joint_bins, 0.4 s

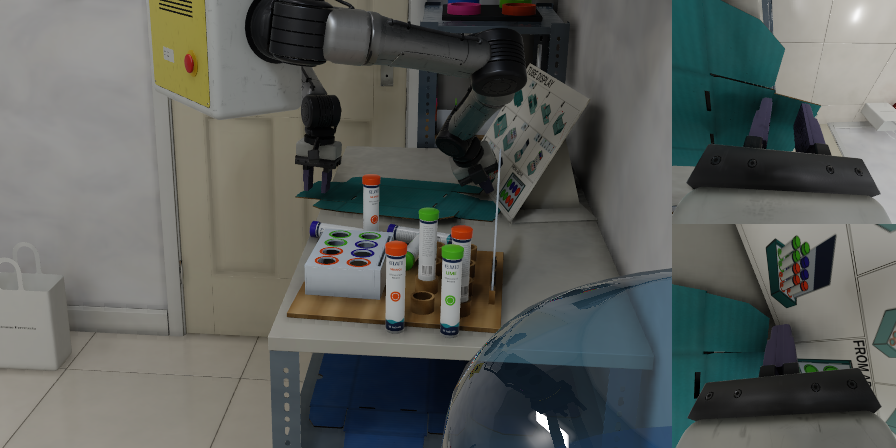R joints 81 17 -124 85 31 -46 50, 612 -60 897, 63 11 -77, 69 -54 48, 0. L joints 75 38 -123 128 56 -67 -38, 295 160 890, -5 2 -100, -67 74 5, 30. Torso joints 448. Base. Camera -740 -1608 1528, 49 80 -34, 85 -52 0

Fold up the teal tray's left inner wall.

129 128 127 128 128 128 128 0 121 169 126 147 68 164 120 160 128 128 128 128
